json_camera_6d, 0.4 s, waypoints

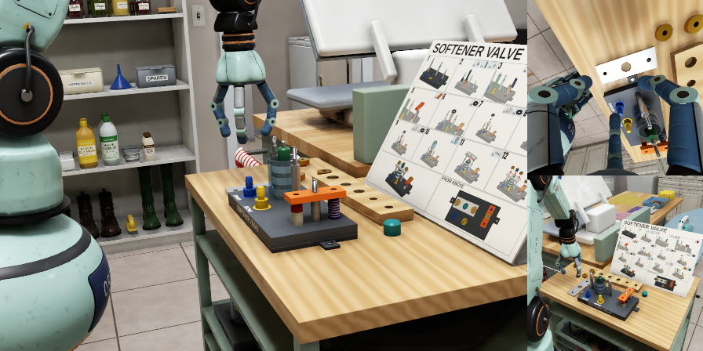R -35 -83 1136, 6 96 26, 83 10 -55, 69, tips 0 -43 147, 37 21 147, -37 21 147. Base. Camera 340, -5 -96 -26
{"arm": {"position": [-0.035, -0.083, 1.136], "rotation": [0.553, -0.247, 0.796, 0.831, 0.098, -0.547], "gripper": 0.069, "thumb": [0.000, -0.043, 0.147], "index": [0.037, 0.021, 0.147], "middle": [-0.037, 0.021, 0.147]}, "base": [0.000, 0.000, 0.000]}

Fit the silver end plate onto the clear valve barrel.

{"arm": {"position": [-0.044, -0.055, 1.141], "rotation": [0.989, -0.087, 0.120, 0.138, 0.250, -0.958], "gripper": 0.069, "thumb": [0.000, -0.043, 0.147], "index": [0.037, 0.021, 0.147], "middle": [-0.037, 0.021, 0.147]}, "base": [0.000, 0.000, 0.000]}
